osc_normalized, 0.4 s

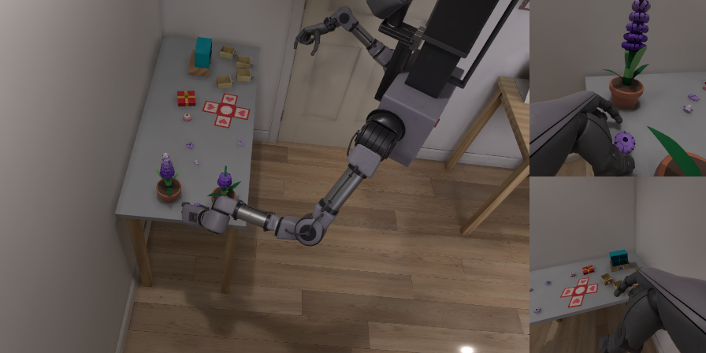R 551 -357 1003, -8 64 -77, 100 3 -8, 45, tips 15 5 124, 24 87 126, 5 44 74, -11 40 66, -27 37 59. L 520 481 787, 25 -59 -76, -89 -45 5, 36, tips 15 -10 124, 23 -80 126, 5 -43 74, -11 -40 66, -27 -38 59. Base. Camera -53 1222 2296, 23 -55 -80, -84 -53 11

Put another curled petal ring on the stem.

[0.000, 0.000, 0.000, 0.000, 0.000, 0.000, 0.07, 0.000, 0.000, 0.000, 0.000, 0.000, 0.000, 0.000, 0.000, 0.000, 0.000, 0.000, 0.000, 0.000, 0.000, 0.000, 0.006, -0.023, -0.060, 0.000, 0.000, 0.000, 0.41, 0.001, -0.022, 0.000, -0.004, 0.044, 0.000, 0.000, 0.000, 0.000, 0.000, 0.000, 0.000, 0.000, 0.000, 0.000, 0.000, 0.000, 0.000]
